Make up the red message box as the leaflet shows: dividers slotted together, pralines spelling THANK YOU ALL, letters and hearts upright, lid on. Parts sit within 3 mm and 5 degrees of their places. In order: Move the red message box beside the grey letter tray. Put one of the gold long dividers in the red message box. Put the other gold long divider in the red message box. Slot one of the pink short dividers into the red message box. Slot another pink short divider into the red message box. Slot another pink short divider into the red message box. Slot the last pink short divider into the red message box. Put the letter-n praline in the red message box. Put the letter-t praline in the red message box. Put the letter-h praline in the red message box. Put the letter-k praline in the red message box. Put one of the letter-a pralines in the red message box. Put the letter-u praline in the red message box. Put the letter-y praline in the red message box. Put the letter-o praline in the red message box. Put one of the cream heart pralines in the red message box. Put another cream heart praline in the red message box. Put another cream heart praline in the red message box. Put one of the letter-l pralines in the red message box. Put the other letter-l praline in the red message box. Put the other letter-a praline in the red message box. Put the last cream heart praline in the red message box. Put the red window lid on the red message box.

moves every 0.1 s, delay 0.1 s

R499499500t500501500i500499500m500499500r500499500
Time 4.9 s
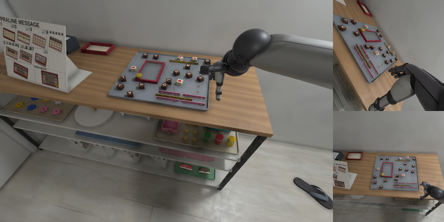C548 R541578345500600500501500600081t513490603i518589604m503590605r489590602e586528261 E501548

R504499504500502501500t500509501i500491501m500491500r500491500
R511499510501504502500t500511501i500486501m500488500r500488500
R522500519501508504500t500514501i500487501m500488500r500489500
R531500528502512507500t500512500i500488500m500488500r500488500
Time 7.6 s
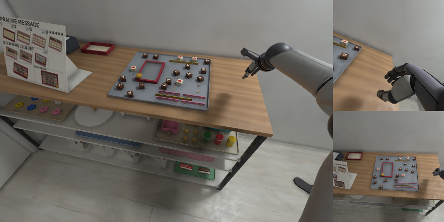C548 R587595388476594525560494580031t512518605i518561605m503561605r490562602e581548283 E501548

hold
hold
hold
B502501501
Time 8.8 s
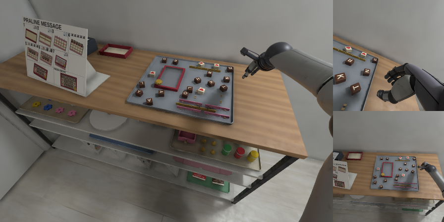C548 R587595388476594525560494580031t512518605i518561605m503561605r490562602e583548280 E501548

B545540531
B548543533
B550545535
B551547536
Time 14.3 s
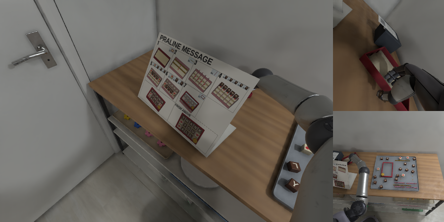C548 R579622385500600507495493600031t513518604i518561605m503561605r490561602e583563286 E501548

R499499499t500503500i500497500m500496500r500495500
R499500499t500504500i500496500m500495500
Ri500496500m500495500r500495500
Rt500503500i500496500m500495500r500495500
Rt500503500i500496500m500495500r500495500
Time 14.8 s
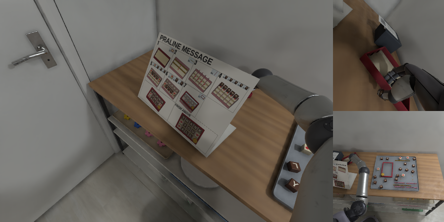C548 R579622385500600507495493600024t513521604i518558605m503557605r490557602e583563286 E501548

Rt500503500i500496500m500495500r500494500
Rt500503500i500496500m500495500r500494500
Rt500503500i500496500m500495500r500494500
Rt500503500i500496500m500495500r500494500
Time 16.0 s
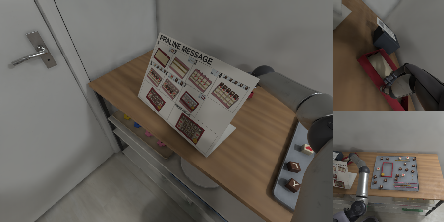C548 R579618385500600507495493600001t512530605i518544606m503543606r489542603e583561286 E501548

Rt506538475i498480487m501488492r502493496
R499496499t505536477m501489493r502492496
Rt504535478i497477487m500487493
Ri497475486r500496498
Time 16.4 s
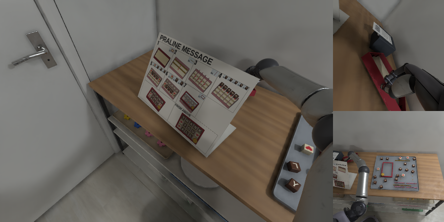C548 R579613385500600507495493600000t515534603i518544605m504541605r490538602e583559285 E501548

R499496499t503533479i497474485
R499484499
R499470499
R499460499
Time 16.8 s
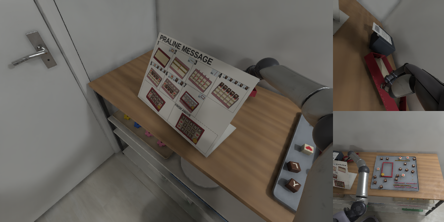C548 R579611385500600507495493600000t515534603i518544606m504540605r489537602e583558285 E501548

R499458498
R500460498t501533479r501497498
R500465497500502500500
R503477493500506500500e504490492
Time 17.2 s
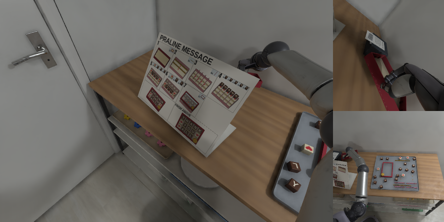C548 R579596384500600507495493600000t515534603i518544606m504540605r489537601e582551284 E501548

R506488486500511500500
R512496477501518500500
R517498469501525500500
R520499463500530500500
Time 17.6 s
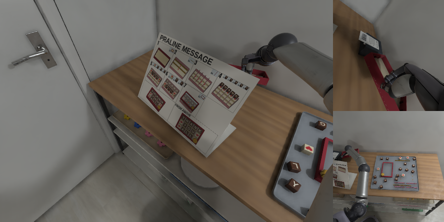C548 R582591380500600507507493599000t515534603i518544606m504540605r489537601e585548279 E501548

R521499460500533500500e513480471
R522499459500534500500t500533480m501488492
R523499459500534500500
R523498460500534500500
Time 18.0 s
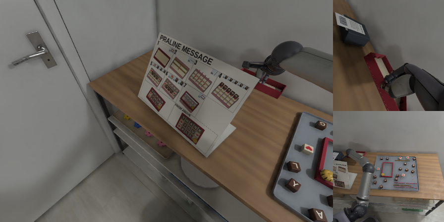C548 R590592367503600507545493589000t515534603i518544606m504540605r489537601e590540269 E501548

R522499460499533500500
R520499463499531500500
R518499467499528500500e504496489
R514498474500522500500
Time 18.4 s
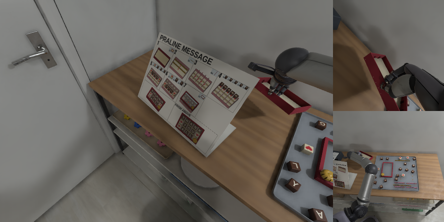C548 R598592353505600505577493564000t514534603i518544606m503540605r489537601e592535261 E501548

R511499480499517500500
R507499487499511499500
R504500492499507499500t499533479i497474484r501497499
R501500495500504499500
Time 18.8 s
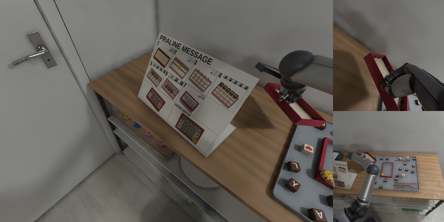C548 R603592345506600504589493544000t514534603i518544606m503540605r489537601e593535259 E501548

R500501497500502500500
hold
hold
hold
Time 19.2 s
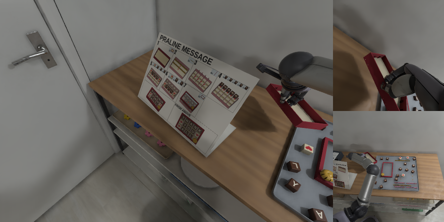C548 R603592344506600503591493541000t514534603i518544606m503540605r489537602e593535259 E501548

hold
E492501
E469502
E436505
E403508
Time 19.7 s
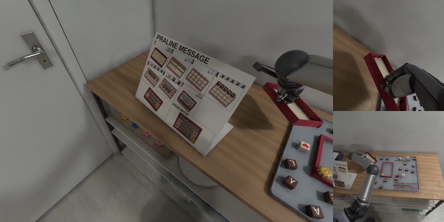C548 R599592347506600503589493545000t514534603i518544606m503540605r489537602e592534262 E499548

Rt498533480 E381510
E375510
E386509
E412507
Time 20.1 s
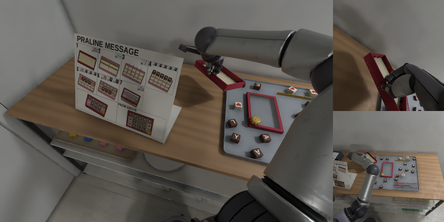C550 R535591379504600506560493580000t514534603i518544606m503540605r489537602e566534299 E472550

E447504
hold
hold
hold
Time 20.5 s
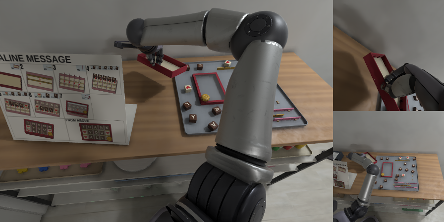C552 R488591382502600507533493594000t513534603i518544606m503540605r489537602e542533316 E455552

hold
hold
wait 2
B498498501
B494495503
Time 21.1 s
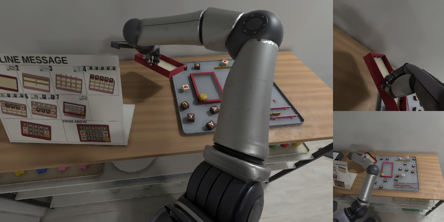C552 R486591382502600507532493594000t513534603i518544606m503540605r489537602e541533316 E454552

B489492504
Rt497533479i497473483r502496498 B485488505
B481485507
B478482509
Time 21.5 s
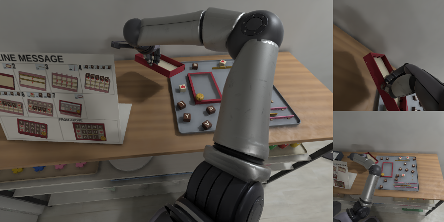C552 R487591382502600507533493594000t513534603i518544606m503540605r490538602e541533316 E454552

B474479511
B471476512
B467474514
B464471515
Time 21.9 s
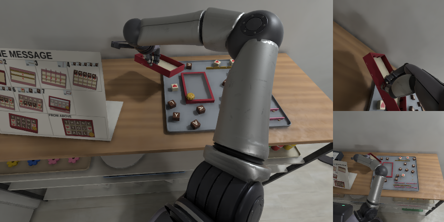C552 R487591382502600507532493594000t513534603i518544606m503540605r490538602e540533316 E454552

B461468516
B458465517
B455463518
B453461519
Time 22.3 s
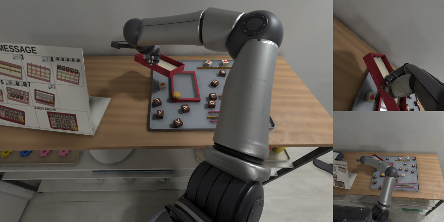C552 R487591382502600507532493594000t513534603i518544606m503540605r490538602e539533316 E454552

B451460520
B449458521
B447457522
B446455523
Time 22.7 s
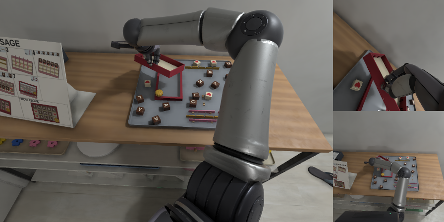C552 R486591382502600507532493594000t513534603i518544606m503540605r490538602e538533316 E454552

B445454523
B444454523
B443454523
Rt497533480r500496498 B443453523
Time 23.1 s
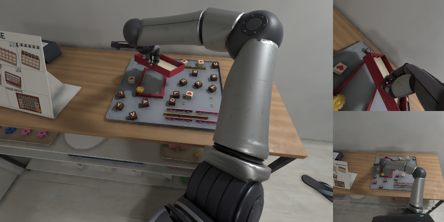C552 R486591382502600507532493594000t513534603i518544606m503540605r490538602e538533316 E454552

B443453523
B444454523
B445454523
B445455523
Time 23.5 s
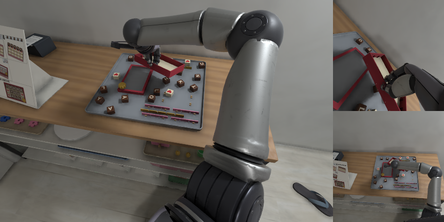C552 R486591382502600507532493594000t513533603i518544605m503540605r489538602e538533316 E454552

B446456522
B448457521
B450458521
B452460520
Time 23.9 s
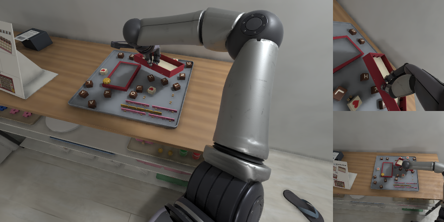C552 R486591382502600507532493594000t513533603i518544605m503540605r489538602e538533317 E454552

B454462519
B456465518
B459467517
B462469515
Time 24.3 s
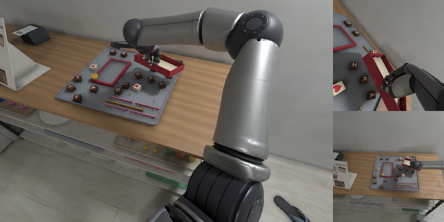C552 R486591382502600507532493594000t513533603i518544605m503540605r489538602e538533316 E454552

B465472514
B469475513
B472477512
Rt497533480i497473483r502495497 B476480510
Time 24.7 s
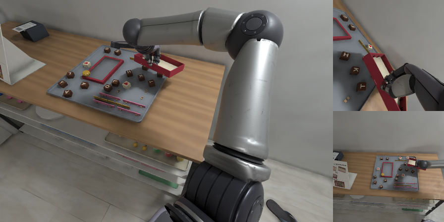C552 R486591382502600507532493594000t513533603i518544605m503540605r489538602e539533316 E454552

B479484508
B483487506
B487490505
B492493504
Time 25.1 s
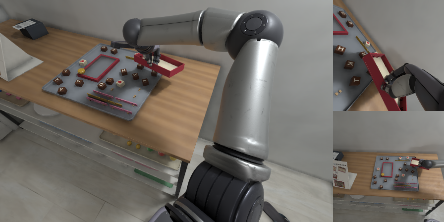C552 R486591382502600507532493594000t513533603i518544605m503540605r489538602e540533316 E454552

B496496502
hold
B499500500
B499499501
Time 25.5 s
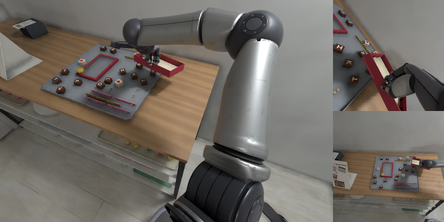C552 R486591382502600507532493594000t513533603i518544605m503540605r489538602e541533316 E454552

B498498501
B497498501
B496497501
B496497502
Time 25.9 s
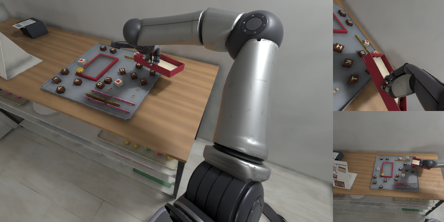C552 R486591382502600507532493594000t513533603i518544605m503540605r489538602e541533316 E454552

B495496502
B495496502
B494495502
B493495503
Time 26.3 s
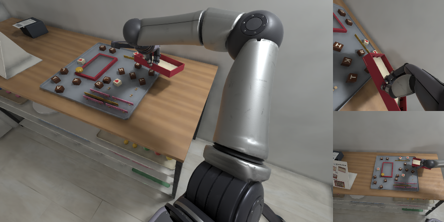C552 R486591382502600507532493594000t513533603i518544605m503540605r489538602e541533316 E454552

B493495503
B493494503
B493494503
B492494503
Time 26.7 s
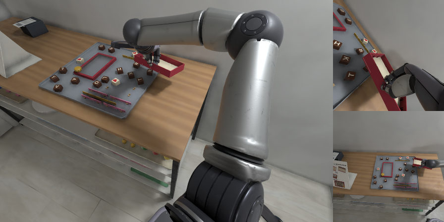C552 R486591382502600507532493594000t513533603i518544605m503540605r489538602e541533316 E454552

B492494503
B492493504
B492493504
B491493503
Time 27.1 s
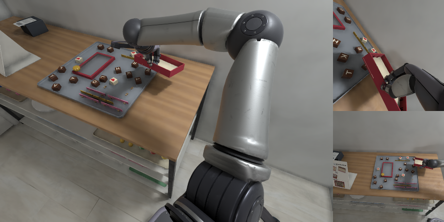C552 R486591382502600507532493594000t513533603i518544605m503540605r489538602e541533316 E454552

B491493503
Rt496533480i497472482r501496498 B492494503
B492494503
B492494503
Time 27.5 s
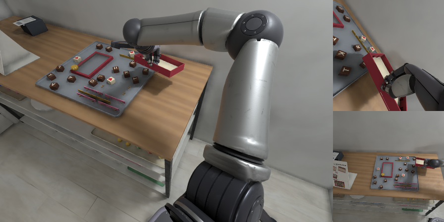C552 R486591382502600507532493594000t512533603i518543605m503540605r489538602e540533316 E454552

B493494503
B493494503
Rr502494497 B493494503
B494495503
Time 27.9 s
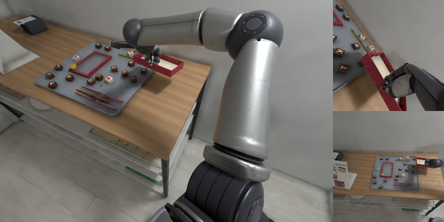C552 R486591382502600507532493594000t512533604i518543605m503540605r489539603e541533316 E454552

B494496502
B495496502
B495496502
B496497502
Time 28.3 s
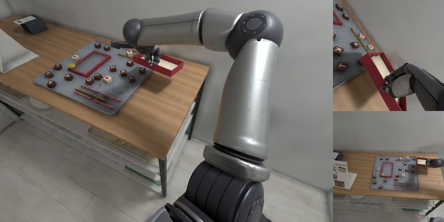C552 R486591382502600507532493594000t512533604i518543605m503540605r489539603e541533316 E454552

B497497501
B498498501
B498499501
hold
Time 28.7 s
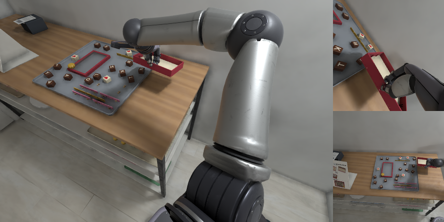C552 R486591382502600507532493594000t512533604i518543605m503540605r489539603e541533316 E454552

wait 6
Rt498534480m502488493r502493496
hold
hold
hold
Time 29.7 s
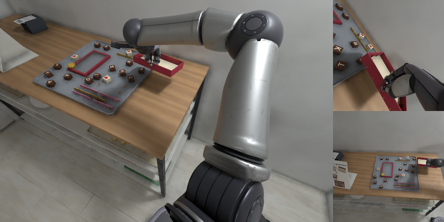C552 R486591382502600507532493594000t512532604i518543605m503540605r488538602e541533316 E454552

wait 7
R505529492503499498500
R510556484506498496500e506513506
R517564475508496493500
R519551470510495493500
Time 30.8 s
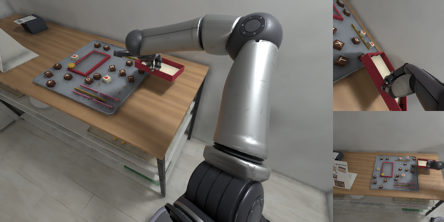C552 R488600380504599510531489594000t511532604i518542605m503540605r488538602e542535317 E454552

R518536471510495493500
R514527476508496495500
R510519485505498496500
R506514491503499498500t499534480r503493495
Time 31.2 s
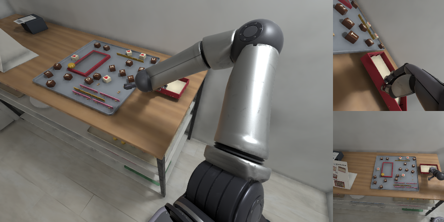C552 R495615371511597522524476594000t511532604i518542605m503540605r488538602e544537318 E454552

R503508494502499498500
R502504496
hold
hold
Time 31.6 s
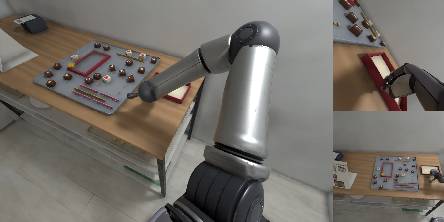C552 R496620368513596525522473594000t512532604i518542605m503540605r488538602e544538319 E454552

hold
Rt499527486i498479488m502491495r503494497
R500499499t498510497i499493497m501497499r501498499
Rt500499500i500501500m500501500r500501500
R500498499t500498500i500502500m501502500r499502500
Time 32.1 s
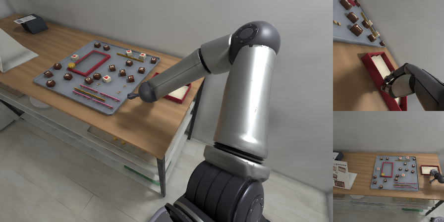C552 R497620368514596525522473594000t512532604i517543605m502540606r488538602e544538319 E454552

R499494499t499497499i500503499m500503499r500503499
R499488499t499496499i500503499m500504499r499503499e506498497
R499479499t500491500i500510500m500513500r499511500e510495494
R500473499t500494501i500508501m500511501r500512501
